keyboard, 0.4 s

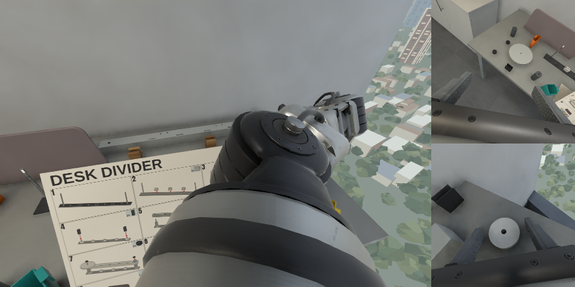R 270 482 707, 39 64 66, 86 0 -50, 76. L -482 126 -215, -51 70 51, 71 0 71, 110. Base. Head -75 38. Camera 1252, 0 62 79, 100 0 0

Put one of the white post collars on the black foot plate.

R> d1 r1 x28
